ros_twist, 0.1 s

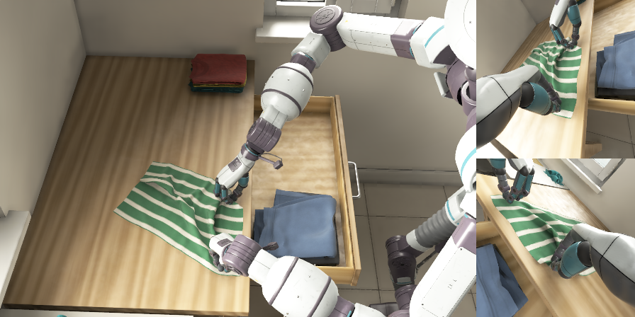R 679 -121 135, 0 0 -100, 91 43 0, 0, tips 22 54 151, 27 69 154, 6 67 152. L 698 135 136, 0 0 -100, -54 84 0, 0, tips 21 -52 154, 30 -67 156, 6 -64 155. Base. Camera 682 1061 1618, -1 -67 -74, -100 1 1

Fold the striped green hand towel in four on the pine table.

right_twist: {linear: {x: 0.000, y: 0.000, z: 0.000}, angular: {x: 0.00, y: 0.00, z: 0.00}}
right_gripper: {position: 0.000}
right_thumb: {thumb_x: 0.000, thumb_y: 0.000, thumb_z: 0.000}
right_index: {index_x: 0.006, index_y: -0.020, index_z: -0.007}
right_middle: {middle_x: 0.001, middle_y: -0.018, middle_z: -0.005}
left_twist: {linear: {x: 0.000, y: 0.000, z: 0.000}, angular: {x: 0.00, y: 0.00, z: 0.00}}
left_gripper: {position: 0.000}
left_thumb: {thumb_x: 0.001, thumb_y: -0.083, thumb_z: -0.030}
left_index: {index_x: 0.000, index_y: 0.021, index_z: -0.014}
left_middle: {middle_x: -0.001, middle_y: 0.014, middle_z: -0.015}
cmd_vel: {linear: {x: 0.000, y: 0.000}, angular: {z: 0.00}}
